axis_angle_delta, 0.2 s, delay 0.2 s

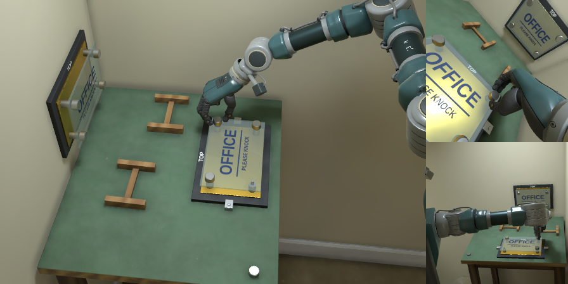R 361 -599 912, 0 0 -100, 100 -7 0, 26, tips 15 26 125, 23 67 125, 6 68 125, -10 40 66, -22 39 59. Base. Camera 597 399 1919, -15 -67 -73, -98 21 1

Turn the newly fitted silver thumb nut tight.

position: 0.1 0.2 0.0; rotation: 0.00 0.00 1.00 28.5; gripper: 2.7; thumb: 0.0 -0.1 0.0; index: 0.0 0.0 0.0; middle: 0.0 0.0 0.0; ring: 0.0 0.0 0.0; little: 0.0 0.0 0.0
base: 0.0 0.0 0.0
